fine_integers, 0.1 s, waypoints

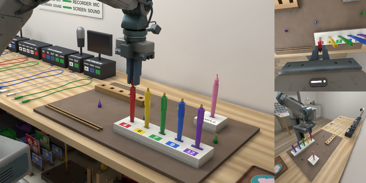R 423 -305 977, -1 0 -100, -23 -97 0, 12. Camera -398 -722 1281, 84 41 -35, 45 -89 3
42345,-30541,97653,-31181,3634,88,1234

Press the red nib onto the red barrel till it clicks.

42333,-30517,97497,-31195,3555,120,45
